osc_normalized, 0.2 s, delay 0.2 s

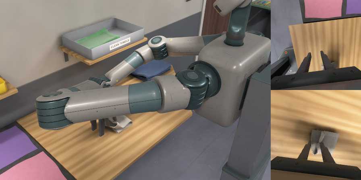R 565 173 51, 0 -12 -99, 0 -99 12, 41. L 472 337 152, 7 0 -100, 100 0 7, 42. Base. Camera -296 901 1015, 57 -61 -56, -73 -68 0

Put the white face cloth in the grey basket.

[-0.022, -0.034, 0.091, 0.053, -0.001, 0.000, 0.28, 0.000, 0.000, 0.000, 0.000, 0.000, 0.000, 0.34, 0.000, 0.000, 0.000]
